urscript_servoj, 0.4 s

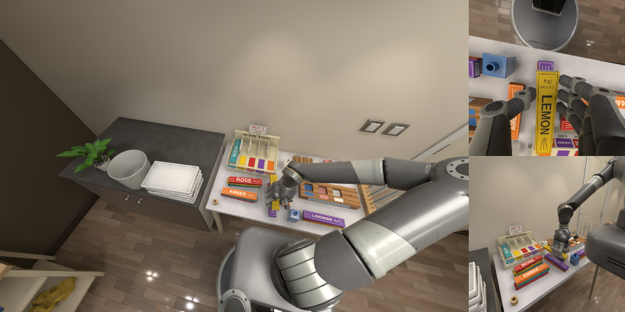R joints 58 61 63 140 -99 56 -42, 378 26 125, -5 7 -100, -13 99 8, 37, tips 0 -31 176, 30 30 178, 0 30 178, -30 30 178. Torso joints 889. Base. Camera 13 173 950, 59 14 -80, 22 -97 0
servoj([1.0189, 1.0576, 1.0952, 2.4459, -1.7262, 0.9752, -0.7273])
rq_move(193)
set_thumb([0.000, -0.031, 0.176])
set_index([0.030, 0.030, 0.178])
set_middle([0.000, 0.030, 0.178])
set_ring([-0.030, 0.030, 0.178])
set_torso([0.889])
set_base([0.000, 0.000, 0.0000])

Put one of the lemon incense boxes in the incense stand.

servoj([1.0030, 1.0543, 1.1151, 2.4274, -1.6960, 0.9888, -0.7358])
rq_move(217)
set_thumb([0.000, -0.024, 0.174])
set_index([0.030, 0.025, 0.177])
set_middle([0.000, 0.025, 0.177])
set_ring([-0.030, 0.025, 0.177])
set_base([0.000, 0.000, 0.0004])
